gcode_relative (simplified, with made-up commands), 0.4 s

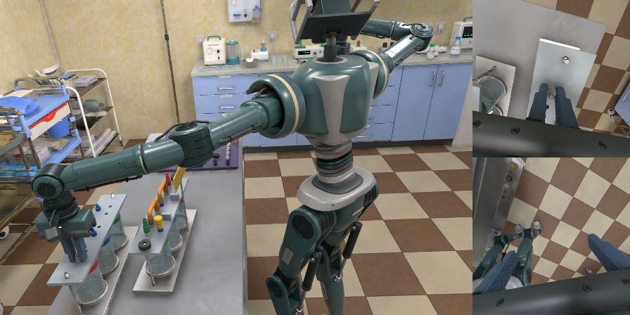R 281 -386 340, 0 0 -100, 0 -100 0, 110. L 117 797 163, 0 0 -100, 63 77 0, 14. Base. Camera -626 875 731, 71 -54 -46, -63 -78 -5

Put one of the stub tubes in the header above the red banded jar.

T2 G91 G1 X0.1 Y-0.3 Z-2.0 A0.0 B0.0 C0.0 S9.7
